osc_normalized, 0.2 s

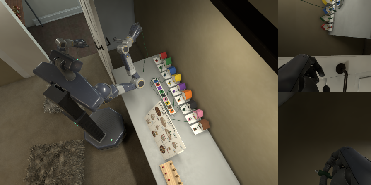R 634 -156 627, 86 -1 -51, 51 1 86, 1, tips 18 34 106, 19 56 108, 6 45 63, -10 44 56, -22 42 51. L 422 330 354, 55 32 -77, -50 87 0, 12, tips 17 -28 107, 17 -66 108, 6 -43 75, -10 -40 66, -21 -39 59. Base. Camera -221 -742 1607, 36 26 -89, 54 -84 -3

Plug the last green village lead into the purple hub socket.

[0.000, 0.000, 0.000, 0.000, 0.000, 0.000, 1.00, 0.000, 0.000, 0.000, 0.000, 0.000, 0.000, 0.000, 0.000, 0.000, 0.000, 0.000, 0.000, 0.000, 0.000, 0.000, 0.001, -0.001, -0.006, 0.000, 0.000, 0.000, 0.76, 0.000, 0.000, 0.000, 0.000, 0.000, 0.000, 0.000, 0.000, 0.000, 0.000, 0.000, 0.000, 0.000, 0.000, 0.000, 0.000, 0.000, 0.000]
